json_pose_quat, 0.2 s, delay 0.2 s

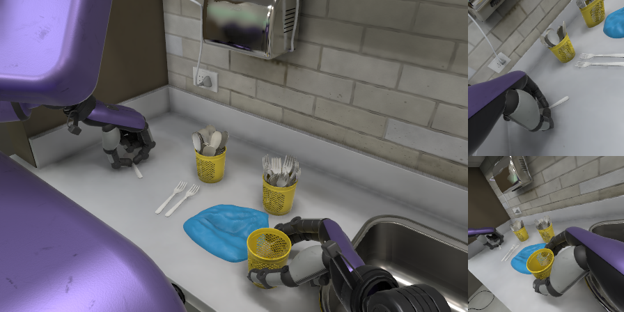R 571 -46 918, -16 80 -57, 98 19 0, 81, tips 26 28 217, 42 134 220, 11 135 219, -17 70 113, -37 69 102. L 673 537 864, 8 5 -100, -95 30 -7, 0, tips 29 -70 196, 31 -97 198, 11 -76 129, -17 -71 115, -38 -69 104. Camera 53 -335 1537, 68 51 -53, 61 -79 2
{"right": {"position": [0.571, -0.046, 0.918], "rotation": [0.359, -0.563, -0.685, -0.293], "gripper": 0.081, "thumb": [0.026, 0.028, 0.217], "index": [0.042, 0.134, 0.220], "middle": [0.011, 0.135, 0.219], "ring": [-0.017, 0.070, 0.113], "little": [-0.037, 0.069, 0.102]}, "left": {"position": [0.673, 0.537, 0.864], "rotation": [0.049, -0.590, 0.806, -0.006], "gripper": 0.000, "thumb": [0.029, -0.070, 0.196], "index": [0.031, -0.097, 0.198], "middle": [0.011, -0.076, 0.129], "ring": [-0.017, -0.071, 0.115], "little": [-0.038, -0.069, 0.104]}}

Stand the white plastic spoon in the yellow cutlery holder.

{"right": {"position": [0.571, -0.045, 0.927], "gripper": 0.065, "thumb": [0.027, 0.037, 0.216], "index": [0.041, 0.129, 0.219], "middle": [0.011, 0.129, 0.218], "ring": [-0.017, 0.071, 0.105], "little": [-0.036, 0.070, 0.096]}, "left": {"position": [0.671, 0.538, 0.865], "rotation": [0.047, -0.589, 0.807, -0.002], "thumb": [0.030, -0.073, 0.194], "index": [0.032, -0.094, 0.196], "middle": [0.011, -0.076, 0.124], "ring": [-0.017, -0.071, 0.110], "little": [-0.037, -0.070, 0.099]}}
